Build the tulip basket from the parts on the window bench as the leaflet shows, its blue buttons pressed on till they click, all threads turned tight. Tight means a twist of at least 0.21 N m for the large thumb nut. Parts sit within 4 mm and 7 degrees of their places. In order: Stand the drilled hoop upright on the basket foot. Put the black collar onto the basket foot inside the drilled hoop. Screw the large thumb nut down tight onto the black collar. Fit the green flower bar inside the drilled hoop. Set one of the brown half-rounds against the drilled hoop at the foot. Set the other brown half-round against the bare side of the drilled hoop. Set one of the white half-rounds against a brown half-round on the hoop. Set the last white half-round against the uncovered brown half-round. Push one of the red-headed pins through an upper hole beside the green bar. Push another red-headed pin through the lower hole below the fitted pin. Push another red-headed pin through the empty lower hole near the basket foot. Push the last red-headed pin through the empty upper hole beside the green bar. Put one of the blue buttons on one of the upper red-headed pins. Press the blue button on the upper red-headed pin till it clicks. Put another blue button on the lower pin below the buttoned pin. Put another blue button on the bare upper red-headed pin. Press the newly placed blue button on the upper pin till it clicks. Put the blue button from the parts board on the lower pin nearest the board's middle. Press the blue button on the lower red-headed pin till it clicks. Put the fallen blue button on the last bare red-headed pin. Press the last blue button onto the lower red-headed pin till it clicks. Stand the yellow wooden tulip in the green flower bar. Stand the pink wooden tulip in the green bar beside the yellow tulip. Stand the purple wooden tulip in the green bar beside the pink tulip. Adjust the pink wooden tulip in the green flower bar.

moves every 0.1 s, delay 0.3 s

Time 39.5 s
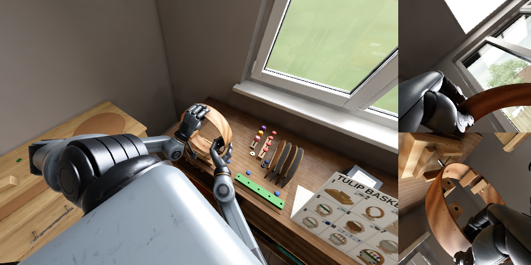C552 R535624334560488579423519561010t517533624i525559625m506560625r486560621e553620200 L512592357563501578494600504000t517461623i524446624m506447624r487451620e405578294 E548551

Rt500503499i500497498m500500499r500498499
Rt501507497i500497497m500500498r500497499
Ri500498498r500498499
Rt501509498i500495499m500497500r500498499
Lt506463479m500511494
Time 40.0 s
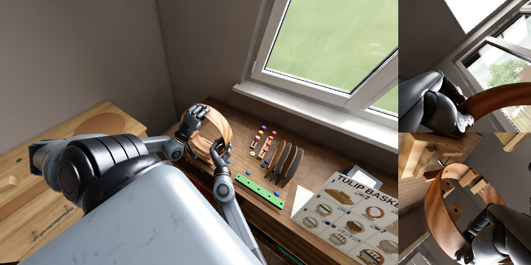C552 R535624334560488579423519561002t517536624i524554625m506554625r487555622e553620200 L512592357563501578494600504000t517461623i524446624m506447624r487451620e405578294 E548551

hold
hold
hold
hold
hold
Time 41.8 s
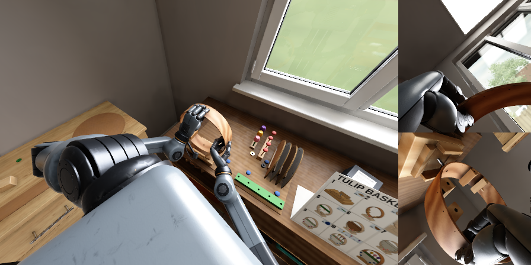C552 R535625336558487580421516559001t517537624i524554625m506554625r487556622e560619204 L511592357560499580493599507000t517461623i524446624m506447624r487451620e406580293 E548551

R500500500
R500500500500499501500
hold
L500500499
hold
hold
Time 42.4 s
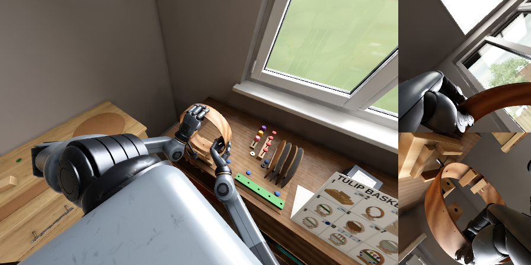C552 R535625337557487581421516559001t517537624i524554625m506554625r487556621e561618204 L511592357560499580493600507000t517461623i524446624m506447624r487451620e406580293 E548551

R500500500
L500499500
hold
Rt502509497r500498499
R500500499
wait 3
R500499499
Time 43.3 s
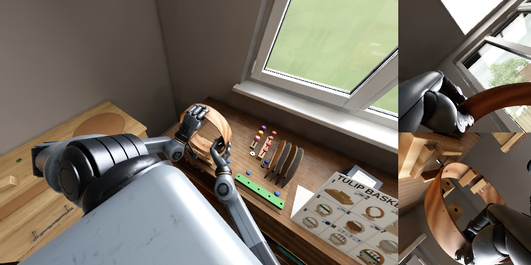C552 R535626337557487581421516559000t517537624i524554625m506554625r487556621e561618204 L511592357560499580493599507000t517461623i524446624m506447624r487451620e406580293 E548551

hold
R499499499500501500500 L499499499
hold
R500500499500500500500
hold
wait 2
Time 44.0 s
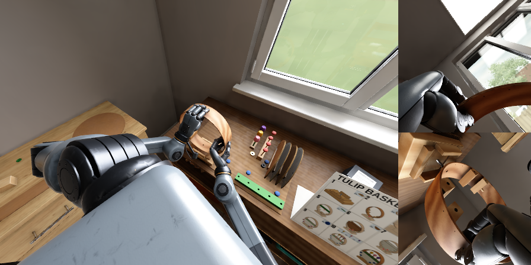C552 R535625336558487581421516559000t517537624i524554625m506554625r487556621e560619203 L511592357560499580493600507000t517461623i524446624m506447624r487451620e406579293 E548551

R500501500 L500501500
R501503500500499500500 L500502500499499500500
R501503500 L500503500
R501504500 L501503500
hold
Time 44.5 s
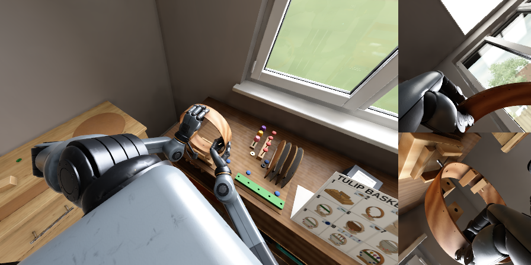C552 R535626336557487581421516559000t517537624i524554625m506554625r487556621e561618204 L511593357560500580493600506000t517461623i524446624m506447624r487451620e406580293 E548551

hold
hold
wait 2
R500508499 L500508499
R500516499 L500516499501500501500
R501517500 L501516500i498525486m500511493r500502499
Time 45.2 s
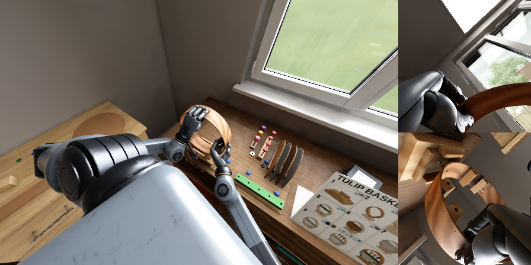C552 R535627337557487581420516558000t517537624i524554625m506554625r487556621e562618204 L511594357559500580493600506000t517461623i524446624m506447624r487451620e406581293 E548551

R501513500 L501512500
R500507500 L500507499
hold
hold
Rm500497498r500499500 L500499500
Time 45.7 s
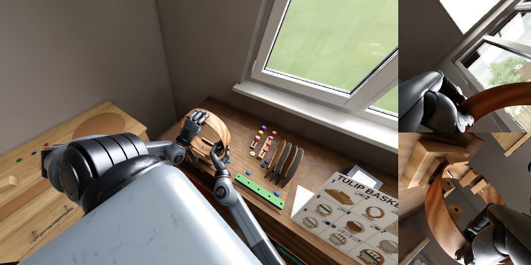C552 R535634336557487581420516558000t517537624i524554625m506554625r487556621e565617207 L511601357559500581492599507000t517461623i524446624m506448623r487451620e408584293 E548551

hold
hold
hold
hold
R500500500501500500500
hold
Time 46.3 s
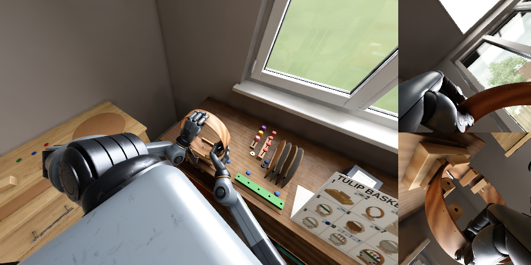C552 R535634337557488581420516558000t517537624i524554625m506554625r487556622e565617207 L511601357559500581492599506000t517461623i524446624m506448623r487451620e408584293 E548551

hold
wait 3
L500499499501500500500
R501500499 L501500499
R501501499
R500501500501500501500 L500501499
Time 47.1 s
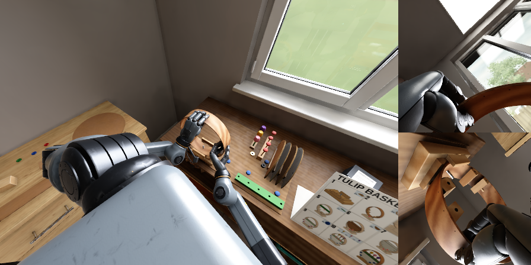C552 R535634337557487581420516558000t517537624i524554625m506554625r487556622e565617207 L511601357559500581492599507000t517461623i524446624m506448623r487451620e408584293 E548551

R500502500 L500501499
L500501499
L500502500
L500502500
L500502499
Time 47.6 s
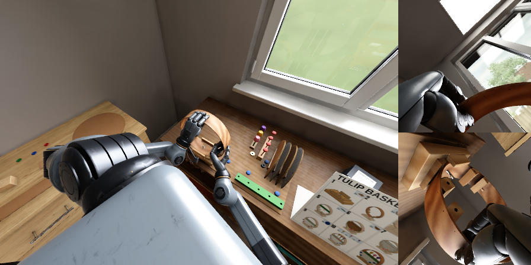C552 R535635337557487581420515559000t517537624i524553625m506554625r487556622e566616208 L511602357559499581492599507000t517461623i524446624m506447623r487451620e409585293 E548551

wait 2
R500500500t501507498i500497499m500498499 L500502500
Rt500502500i500499500m500499500r500499500
Rt500499500i500501500m500501500r500501500
Rt500499500i500501500m500501500r500502500
Rt500498500i500502500m500502500r500502500
Rt500498500i500503500m500503500r500503500
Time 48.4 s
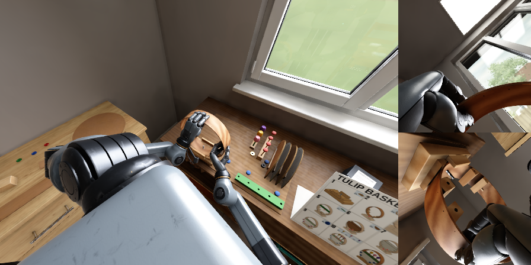C552 R535635337557487581420515559002t517536624i524554626m506554625r487556622e566616208 L511602357559498581492599508000t517460623i524446624m506447624r487450620e409585294 E548551

Rt500495500i501507500m500506500r500505500
Rt500493499i501510499m500509499r499508499
Rt500495499r499506499
Rt500498500i500504500m500504500r500503500
Ri500501500
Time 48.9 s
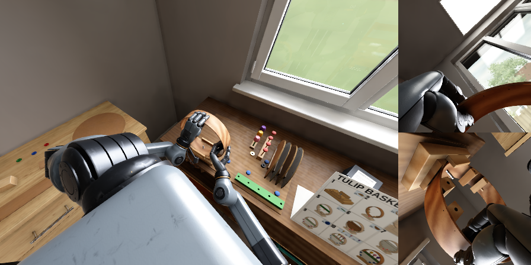C552 R535635337557487581420515559014t517530624i525561625m506561625r486563622e566616208 L512602357559498580492599508000t517460623i524446624m506447624r487450620e409585294 E548551

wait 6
R500500501
hold
hold
hold
L500502500t503480492i499514494m500506497r500501500
Lt500499500i500501500m500501500r500501500
Lt500501500i500499500m500499500r500499500
Lt500501500i500499500m500499500r500498500
Lt500502499i500499499m500498499r500498499
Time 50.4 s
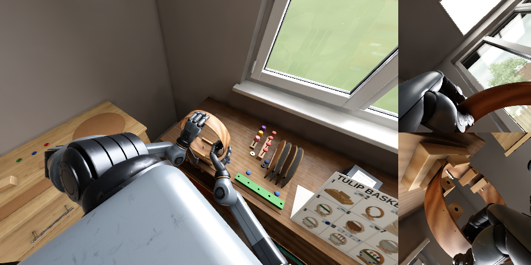C552 R535635337557487581420515559020t517528624i525565625m506565624r486566621e566616208 L512602357559498580492599508000t517461623i524445625m506446624r487450621e409585294 E548551

Lt500502499i500498499m500498499r500497500
Lt500508500i501492499m500491499r499492499
Lt500509501i501490500m500488500r499491500
Li501492500m500492501r499490500
Li500498500r499492501
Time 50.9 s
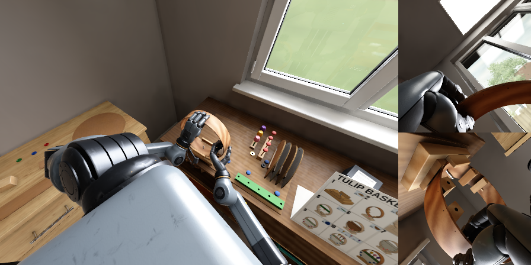C552 R535635337557487581420515559020t517528624i525565625m506565624r486566621e566616208 L511603357559499581492599507008t517465623i525440624m506441623r487445620e409585293 E548551

Li500501500m500501501
hold
hold
hold
R494500491 L494500491
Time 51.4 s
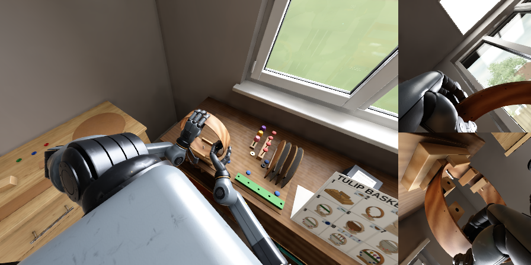C552 R535635337557487581420515559020t517528624i525565625m506565624r486566621e566616208 L511603357559499581492599507022t517472624i525434624m506434625r486434621e409585293 E548551

R488501483 L487499482
R485500479 L484498477
R485500481 L485499479e491490486
R491500489 L491500487
hold
hold
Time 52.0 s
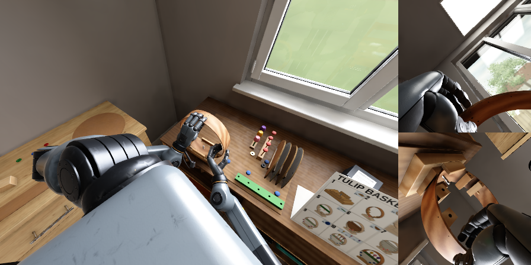C552 R530635330557487581420515558020t517528624i525565625m506565624r486566621e564618202 L506602350559499581492599507022t517472624i525434624m506434625r486434621e405580289 E548551

hold
R500500499
hold
Lt504499500i500496501m500499500
Lt527487498i502477501m500488503r500495501
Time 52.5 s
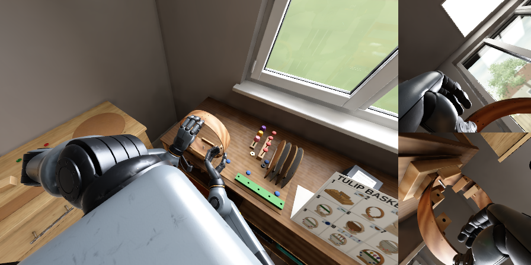C552 R529636328557487581420515559020t517528624i525565625m506565624r486566621e563618201 L505603348559499581492599507022t517472624i525434624m506434625r486434621e404580287 E548551

Lt546468486i505450492m500455502r498473503
Lt545451469i506440480m500437493r495445493
Lt520444458i505453476m500434476r494435478
Lt495454464m500460478
Lt486473480i501491492
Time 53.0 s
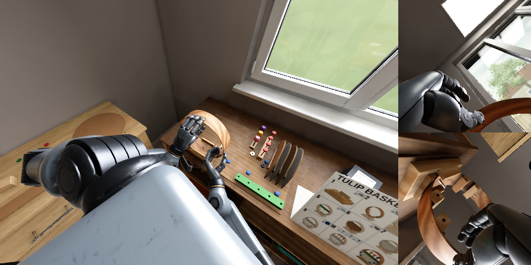C552 R529636328557487581420515559020t517528624i525565625m506565624r486566621e563618201 L505603348559499581492599507036t556453617i529397622m506404629r484416624e404580287 E548551

Lt490489493i501493493m500492492r499491491
Lt494496498m500495495
L504499500500501503500
L509497500501503508500
L515495502501505514500t501500500
